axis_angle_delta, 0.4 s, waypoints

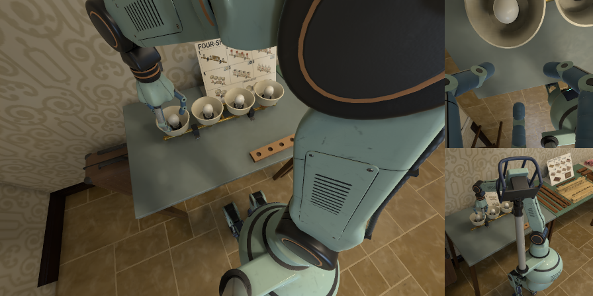R 391 228 250, -1 0 -100, -72 -70 0, 69, tips 0 -42 147, 37 21 146, -37 21 146. Base. Head -22 62. Camera 37 186 625, 44 -18 -88, -38 -93 0

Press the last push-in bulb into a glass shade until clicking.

done
